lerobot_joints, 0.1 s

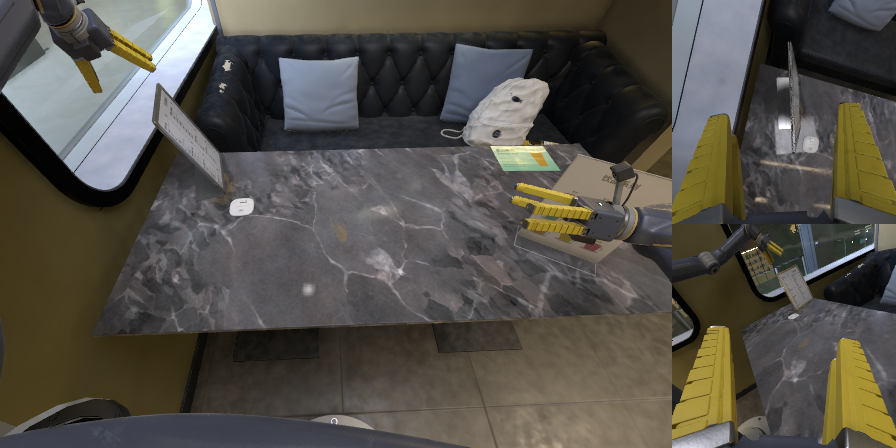R joints 20 56 -21 97 -59 70 -75, 550 -295 294, 24 97 -7, 87 -25 -43, 110. L joints 83 51 -58 52 -140 94 -1, 781 629 384, 47 4 -88, 46 -86 21, 110. Camera 96 10 729, 63 8 -77, 13 -99 0
{"right_j1.pos": 19.9, "right_j2.pos": 55.9, "right_j3.pos": -20.6, "right_j4.pos": 96.7, "right_j5.pos": -59.0, "right_j6.pos": 70.2, "right_j7.pos": -74.5, "right_grip.pos": 100, "left_j1.pos": 82.6, "left_j2.pos": 51.0, "left_j3.pos": -57.9, "left_j4.pos": 51.5, "left_j5.pos": -139.8, "left_j6.pos": 94.3, "left_j7.pos": -1.2, "left_grip.pos": 100}

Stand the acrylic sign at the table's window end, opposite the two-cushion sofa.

{"right_j1.pos": 19.9, "right_j2.pos": 55.9, "right_j3.pos": -20.6, "right_j4.pos": 96.7, "right_j5.pos": -59.1, "right_j6.pos": 70.2, "right_j7.pos": -74.5, "right_grip.pos": 100, "left_j1.pos": 84.0, "left_j2.pos": 51.7, "left_j3.pos": -58.5, "left_j4.pos": 52.2, "left_j5.pos": -139.9, "left_j6.pos": 95.9, "left_j7.pos": -1.7, "left_grip.pos": 100}
